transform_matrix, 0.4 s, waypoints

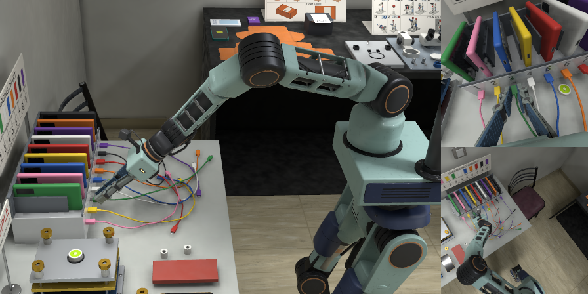R 721 -42 64, 72 0 -70, 1 -100 0, 15. Base. Camera 532 1285 1041, -8 -84 -53, -100 7 4
matrix: 0.698 0.006 0.716 0.721 0.007 -1.000 0.002 -0.042 0.716 0.004 -0.698 0.064; gripper: 0.015
base: 0.000 0.000 0.000

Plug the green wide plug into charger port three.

matrix: 0.699 0.008 0.715 0.729 0.014 -1.000 -0.003 -0.041 0.715 0.012 -0.699 0.063; gripper: 0.000
